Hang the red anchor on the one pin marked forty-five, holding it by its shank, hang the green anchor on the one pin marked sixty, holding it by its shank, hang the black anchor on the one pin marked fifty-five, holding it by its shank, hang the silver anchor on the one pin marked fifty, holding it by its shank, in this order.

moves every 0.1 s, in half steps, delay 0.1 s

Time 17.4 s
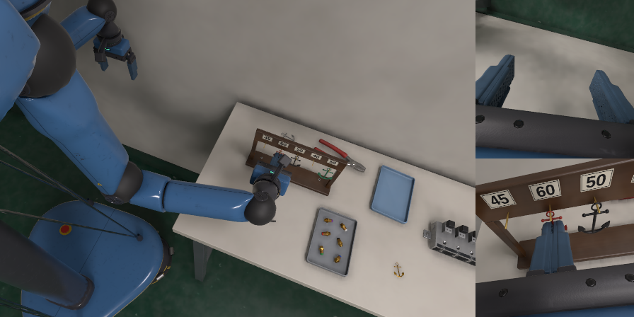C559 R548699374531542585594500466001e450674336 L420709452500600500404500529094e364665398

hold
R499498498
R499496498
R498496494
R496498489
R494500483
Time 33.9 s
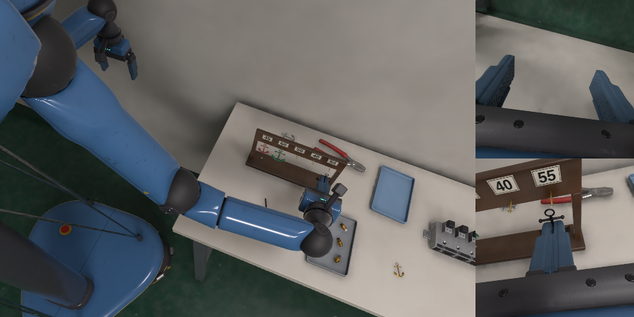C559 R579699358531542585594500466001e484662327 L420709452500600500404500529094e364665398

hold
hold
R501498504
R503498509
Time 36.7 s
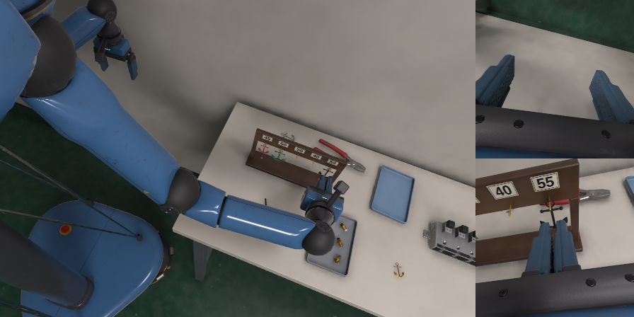C559 R578695356532545583594496466007e482663327 L420709452500600500404500529094e364665398

R478430486473492484500
R478430499466490482500
R479438512464488481500
R481448524462486482500
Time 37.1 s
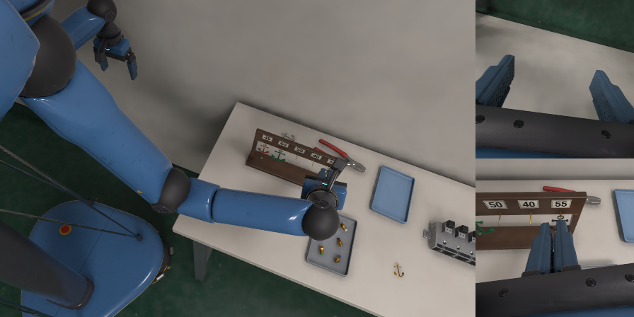C559 R574680355534560573594476476007e478665329 L420709452500600500404500529094e364665398

R482456532460484482500
R482464540460482482500
R482470545461480484500
R483476548459480487500
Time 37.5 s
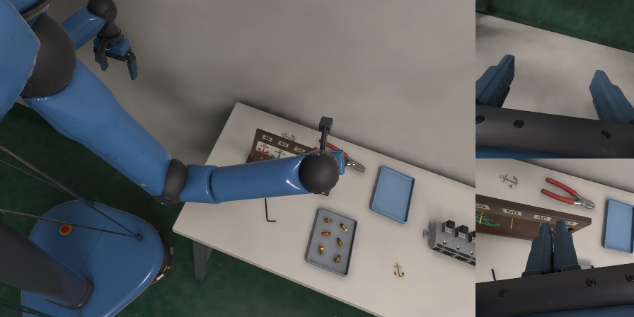C559 R570672364534575556591460498007e479665335 L420709452500600500404500529094e364665398

R484482552457478487500
R485490554458476489500
R486498558459476491500
R487506560460476495500
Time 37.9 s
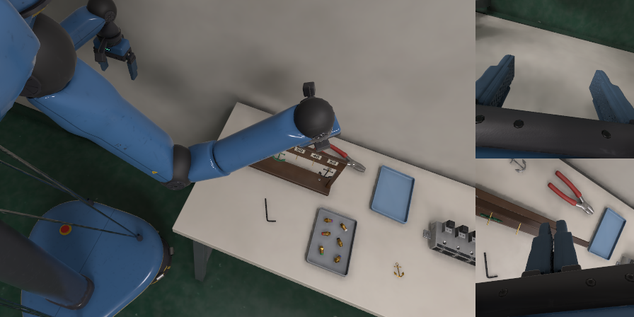C559 R566669376533587535585456528007e482663345 L420709452500600500404500529094e364665398

R488514562461476497500
R488524563461474497500
R487534564461474499500
R488548563460474501500
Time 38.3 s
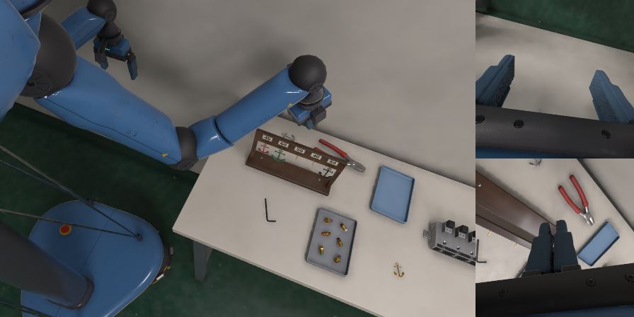C559 R564675390530594514576467556007e483661356 L420709452500600500404500529094e364665398

R493560564463474503500
R493574560468476505500
R495582551472480506500
R498588541476484504500
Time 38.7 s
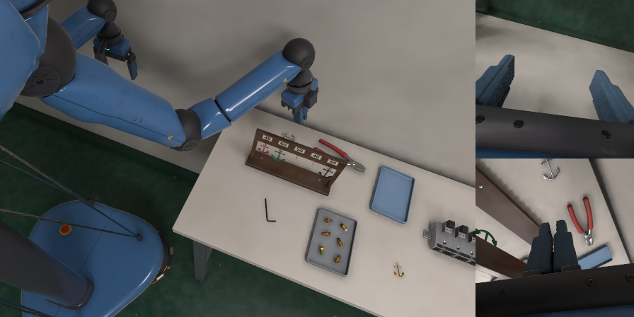C559 R562691403526596494565487575007e482658366 L420709452500600500404500529094e364665398

R499590534482486504500
R500586525487488505500
R502578516491492503500
R501560510496496501500
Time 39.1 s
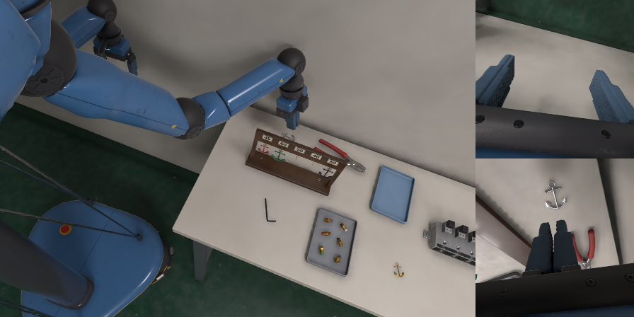C559 R562710409524596484558499581007e483655371 L420709452500600500404500529094e364665398

R500542506498498501500
R501520502
R500506500
hold
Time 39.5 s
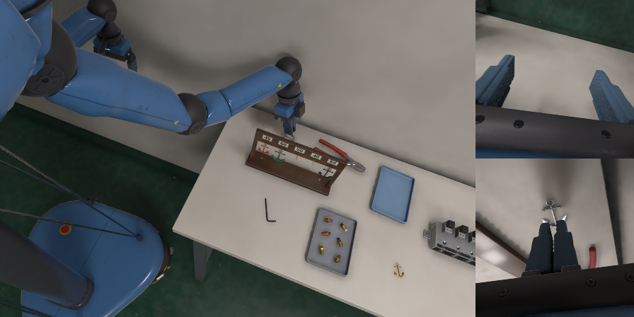C559 R562716409524596483557500582007e484655372 L420709452500600500404500529094e364665398

hold
R505506496500498500500
R509514495500496500500
R509518495502494499500
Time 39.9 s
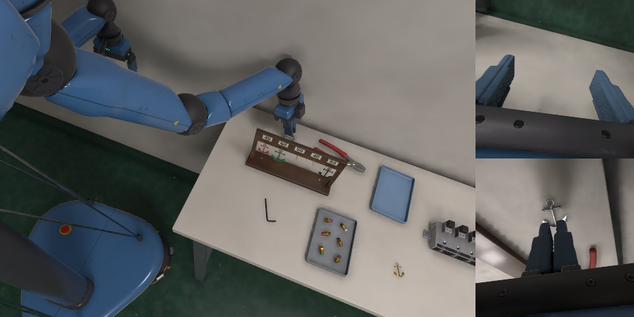C559 R563717409524596483556500583007e485654372 L420709452500600500404500529094e364665398

R505520496
R503520497500498500500
R502516499
R500512500
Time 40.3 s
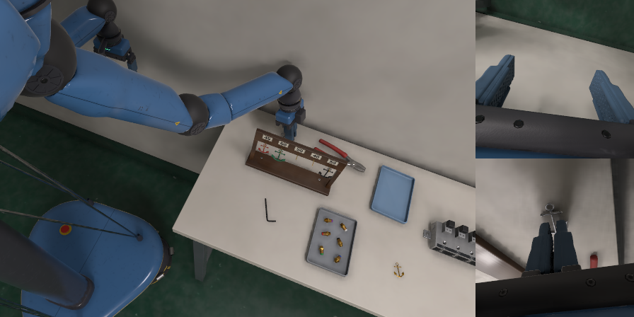C559 R564722408524596484554500584007e485654372 L420709452500600500404500529094e364665398

R498510501
hold
hold
R500500500500500500493
hold
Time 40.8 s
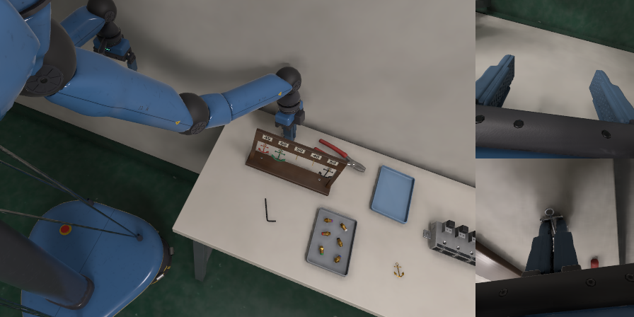C559 R564723408525596484554500584007e485654372 L420709452500600500404500529094e364665398

hold
hold
hold
R499494498
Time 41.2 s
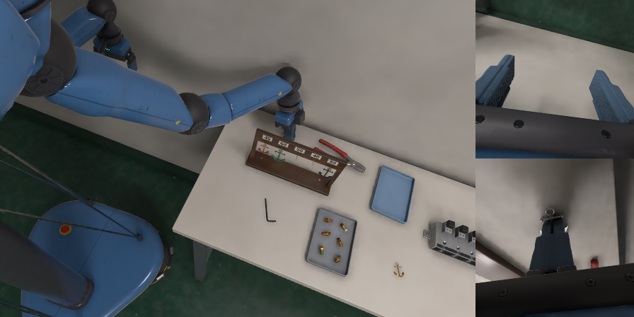C559 R564723408524596484554500584001e485654372 L420709452500600500404500529094e364665398

R499484498
R500474500
R500466500
R500466500
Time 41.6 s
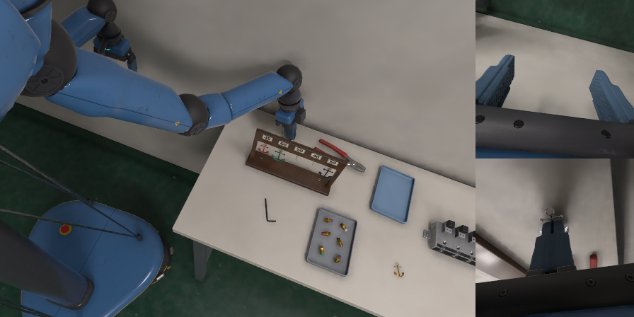C559 R564719408525596484554500584001e485655371 L420709452500600500404500529094e364665398

R500472500
R500484500
hold
hold
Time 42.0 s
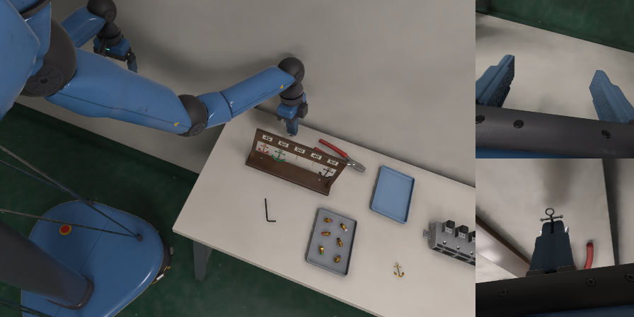C559 R564714408524596484554500584001e485655371 L420709452500600500404500529094e364665398

R499478496502502499500
R497452492504502499500
R495430487508506497500
R493416479511510496500
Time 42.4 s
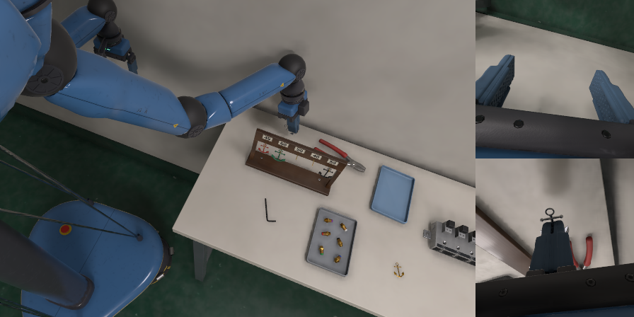C559 R564707407525596486555497583001e483656369 L420709452500600500404500529094e364665398

R493408473516512497500
R492408465520514497500
R491412457526518495500
R491418450530522496500
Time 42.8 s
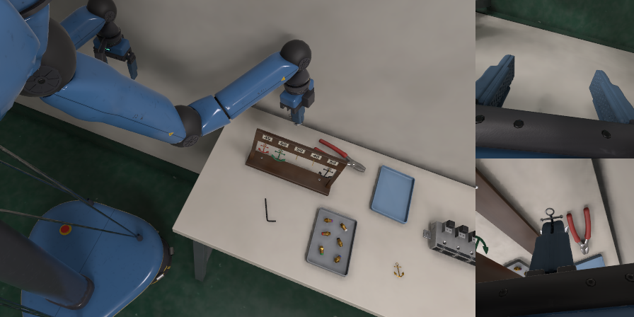C559 R562687401528596497563484576001e482660363 L420709452500600500404500529094e364665398

R488428443533526497500
R487440439535528498500
R488454441539528501500
R488466441541526502500
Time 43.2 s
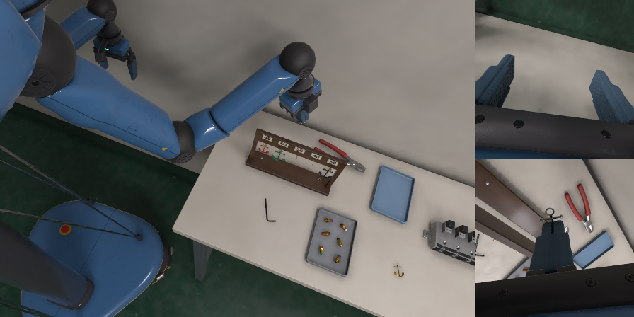C559 R559672389532593516575465555001e480663353 L420709452500600500404500529094e364665398

R488478443542526504500
R489488445540526505500
R490496446539524508500
R491502450539524509500
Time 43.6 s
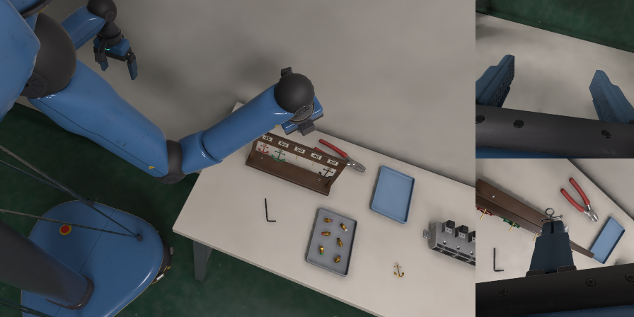C559 R557668376534586538585454526001e474667343 L420709452500600500404500529094e364665398

R492510454541522513500
R491518457541522513500
R492524458541520515500
R493530462541518515500
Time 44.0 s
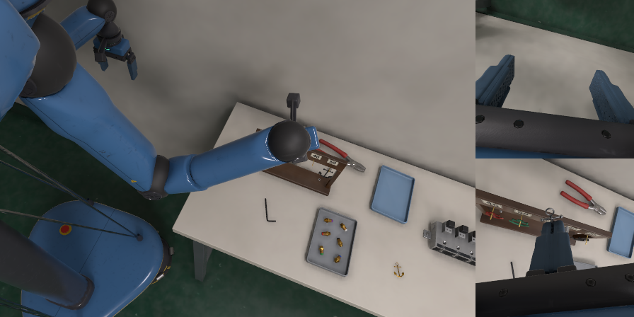C559 R555671366534574558591460497001e467670335 L420709452500600500404500529094e364665398

R497536467540518518500
R497544473539516520500
R498552484538514518500
R502560493536512519500
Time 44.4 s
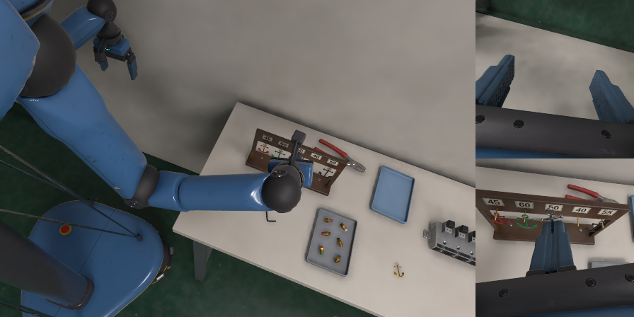C559 R554679359533558574594477475001e460672332 L420709452500600500404500529094e364665398

R506566506532510518500
R508568516527508516500
R508558523517504511500
R508542523511502507500
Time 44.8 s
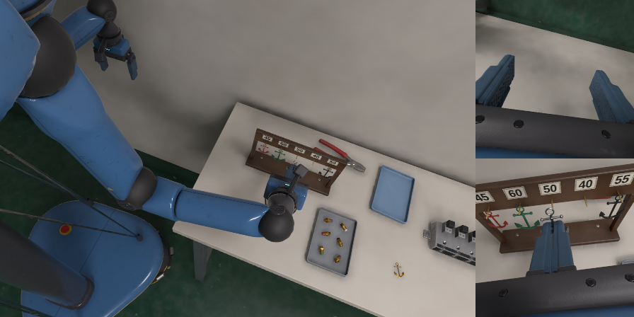C559 R555694361532544584594497466001e460672332 L420709452500600500404500529094e364665398

R507522519
R505508515
hold
hold
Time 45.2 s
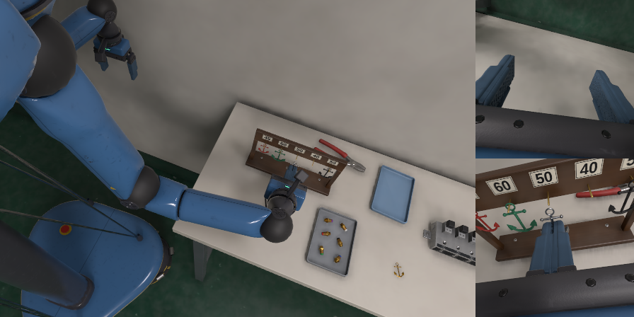C559 R557698365531542585594500466001e461672333 L420709452500600500404500529094e364665398

hold
R500498500
hold
R502500506
R502500512
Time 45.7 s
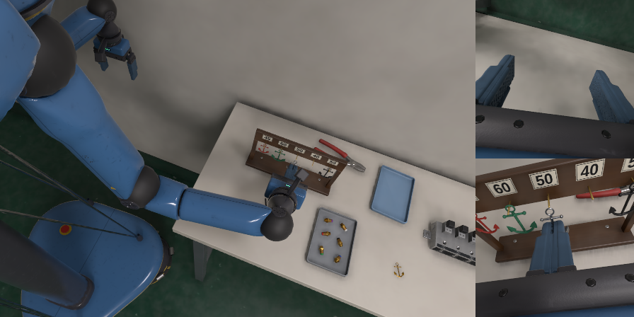C559 R557698365531542585594500465001e461672333 L420709452500600500404500529094e364665398

R503500514
R505500515
R505498515
R504498511
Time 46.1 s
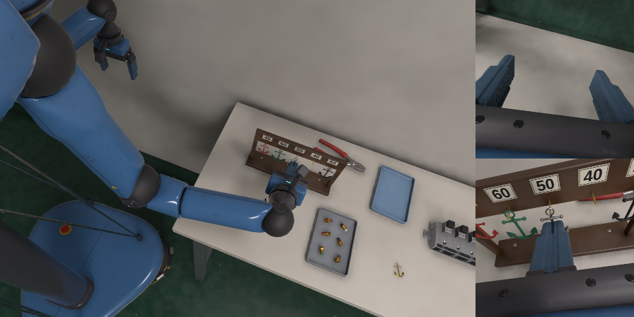C559 R558698369531542585594500466001e461672334 L420709452500600500404500529094e364665398

R502502506
R501504502
hold
hold
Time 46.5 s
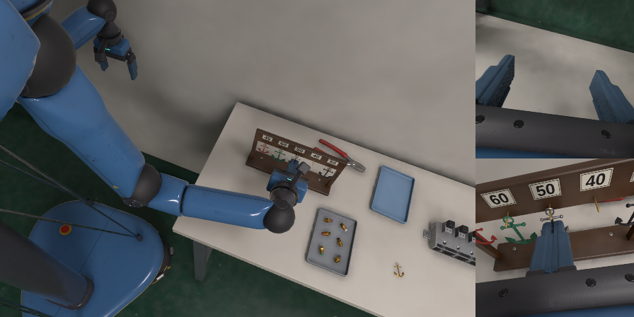C559 R558699370531542585594500466001e461672334 L420709452500600500404500529094e364665398

hold
R500500500501500502510
R500500500501500502508
hold
hold
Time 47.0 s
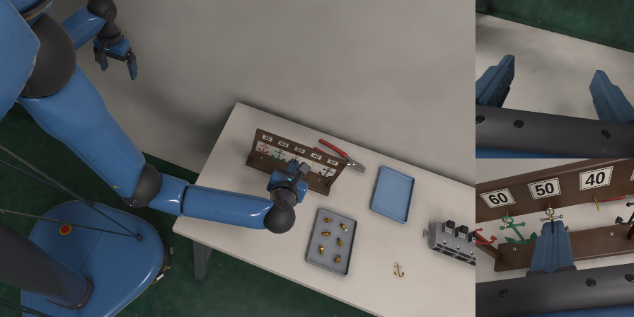C559 R559699370531542585594501466001e462672334 L420709452500600500404500529094e364665398

hold
hold
R499498496
R497498492
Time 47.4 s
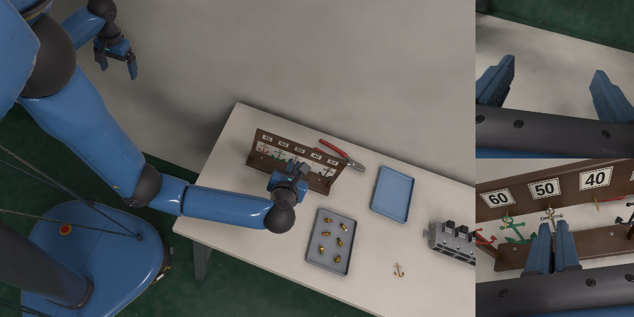C559 R558699370531542585594500466008e462672334 L420709452500600500404500529094e364665398

R495498487
R492498477
R487490469500500500521
R484480461
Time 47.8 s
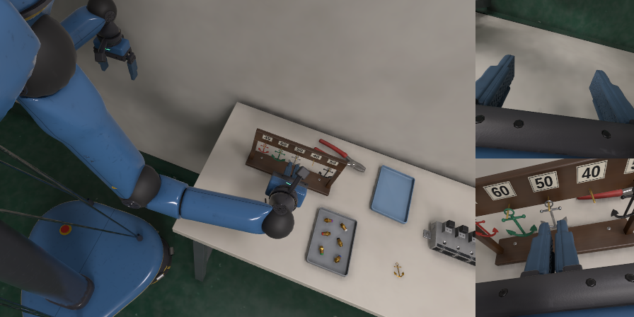C559 R557698365531542585594500465008e460672333 L420709452500600500404500529094e364665398

R483470457
R483462459
R489460468
R492468477
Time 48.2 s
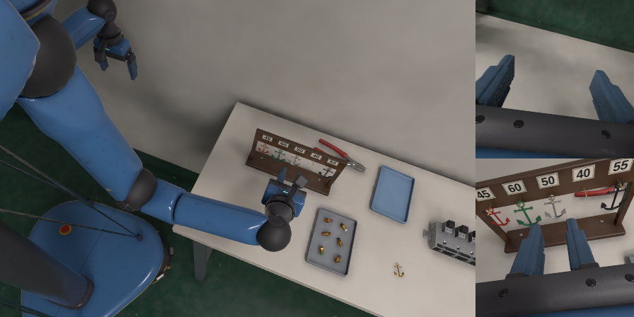C559 R554690356531542585594500465029e459672331 L420709452500600500404500529094e364665398

R495480487
R499490496
hold
hold
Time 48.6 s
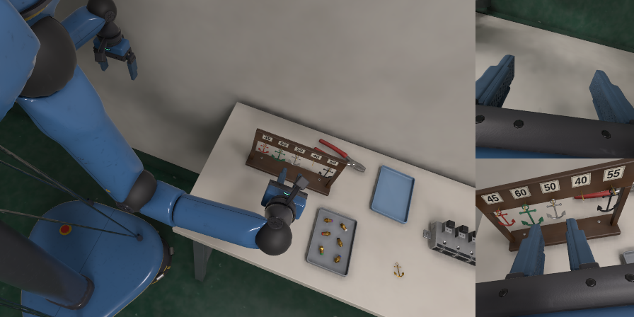C559 R553687355531542585594500465029e460672330 L420709452500600500404500529094e364665398

hold
hold
hold
hold
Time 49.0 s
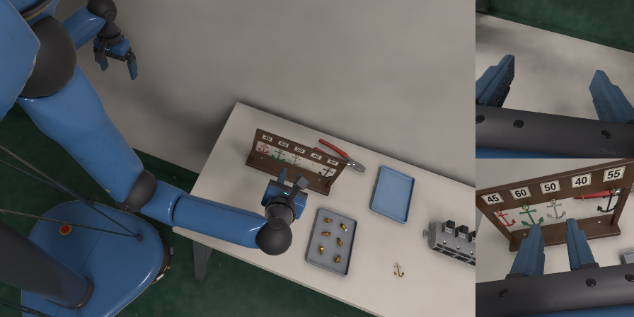C559 R553687355531542585594500465029e460672330 L420709452500600500404500529094e364665398

hold
hold
hold
hold
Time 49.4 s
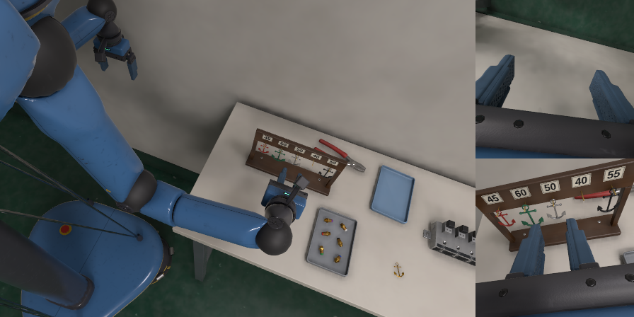C559 R553687355531542585594500465029e460672330 L420709452500600500404500529094e364665398

done
